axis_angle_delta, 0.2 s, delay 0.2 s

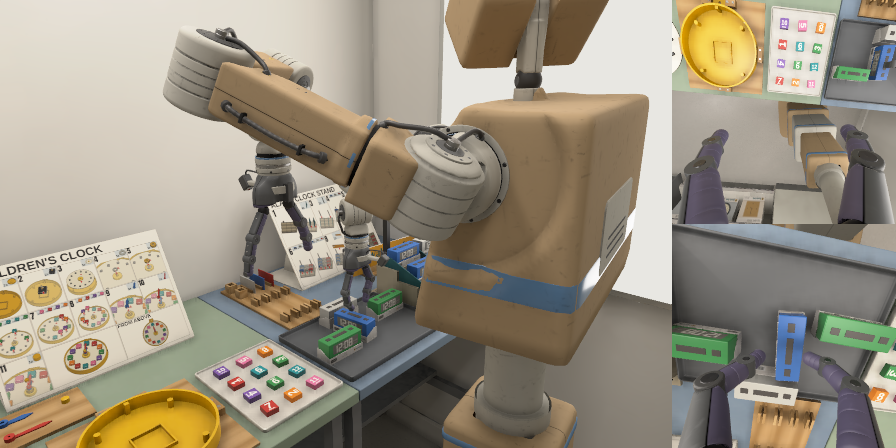R 447 -159 94, -1 0 -100, 1 100 0, 43, tips 0 -30 146, 0 30 146. L 368 181 338, 0 0 -100, 0 -100 0, 126, tips 0 75 146, 0 -74 147. Base. Camera -223 757 636, 60 -75 -29, -79 -62 -3

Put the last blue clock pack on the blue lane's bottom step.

right position: 0.9 0.7 -0.2; rotation: -0.27 -0.55 -0.79 1.1; gripper: 4.2; thumb: 0.0 0.0 0.0; index: 0.0 -0.1 0.0
left position: 0.0 0.0 0.0
base: 0.0 0.0 0.0
